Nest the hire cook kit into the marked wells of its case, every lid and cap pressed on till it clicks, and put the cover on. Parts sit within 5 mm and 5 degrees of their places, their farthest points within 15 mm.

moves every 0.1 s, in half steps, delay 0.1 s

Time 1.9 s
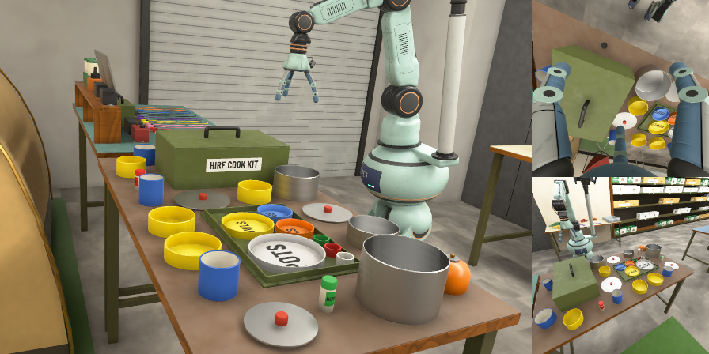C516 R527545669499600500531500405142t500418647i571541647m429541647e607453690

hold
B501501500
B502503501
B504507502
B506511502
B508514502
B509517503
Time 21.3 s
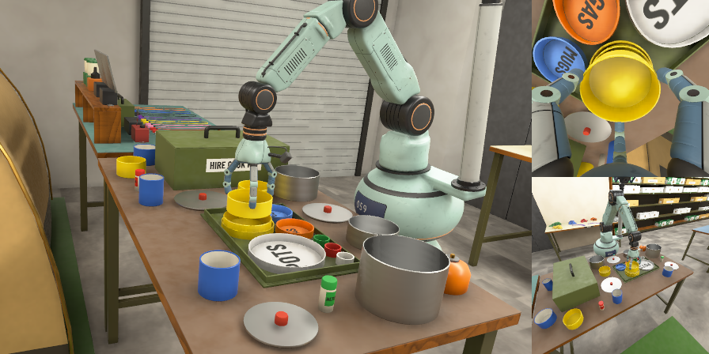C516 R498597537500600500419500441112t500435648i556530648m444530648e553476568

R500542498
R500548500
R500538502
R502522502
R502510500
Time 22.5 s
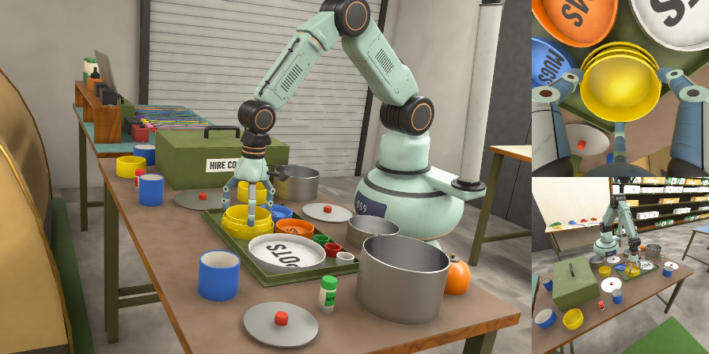C516 R498608537500600501419500441115t500434648i558532648m443532648e549481566

R498486500t500492500i506504500m494504500
R494476503t500494499i505504499m495504499
R480466515500498500500i503503499
R460458531500496500500t500499499
R444456544500494500500m499501499
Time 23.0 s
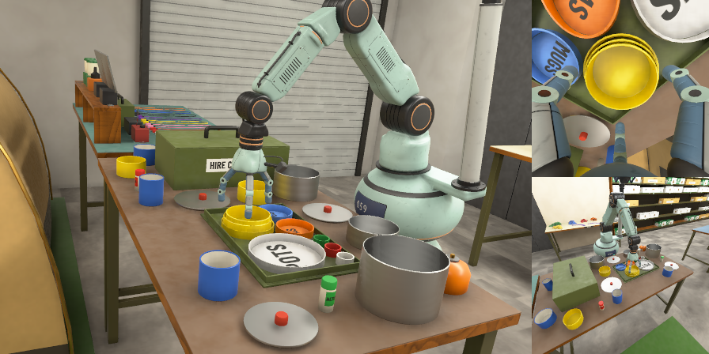C516 R494601540500600500420500440129t500427647i563536647m437536647e549479569

R433458550500492500500
R428460554500492500500
R428462554500492500500i500501500
R430462554500492500500
R430462554500492500500
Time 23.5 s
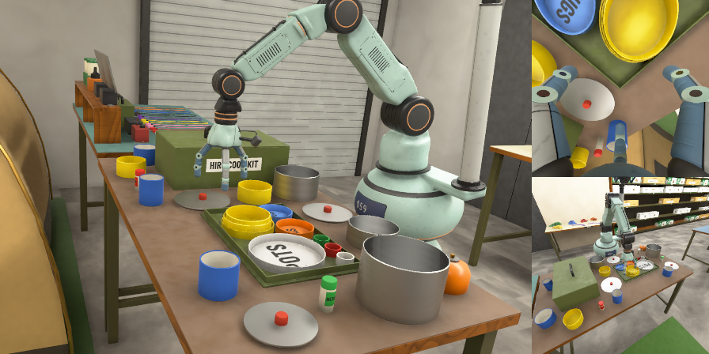C516 R475589555500600500425500434131t500427647i563537647m437536646e544480577

R428462554500492502500
R428464554500492502500
R430462552500492500500
R430462552500492500500
R441470546500492500500
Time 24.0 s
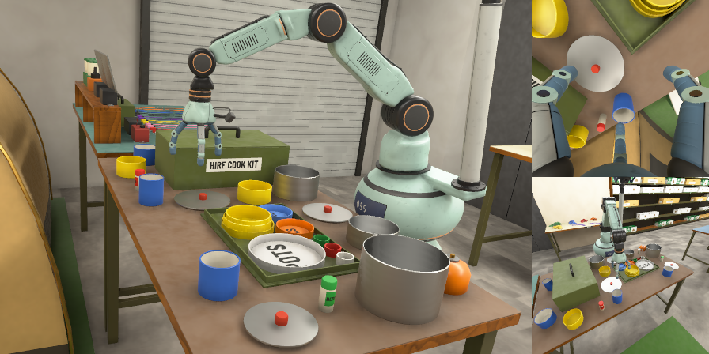C516 R455578570500600500431500428131t500427647i563537647m437536646e536488584

R452476538500494502500
R466482526
R480490515500498500500
R491496506
hold
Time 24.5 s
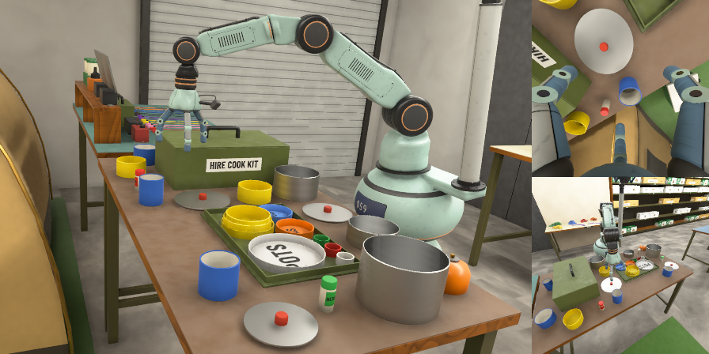C516 R447574577500600499433500425131t500427647i563537647m437536646e531494588

R500498500
hold
R500500500
B500499500
B500496500
B500493500
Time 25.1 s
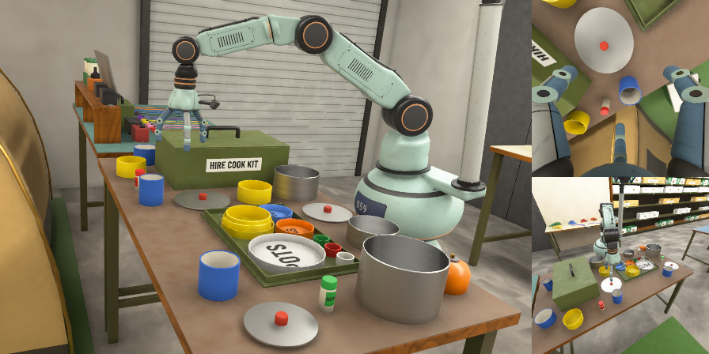C516 R447574577500600500433500425131t500427647i563537647m437536646e531494588

B500489500
B500486500
B500484500
B500481499
B500479499
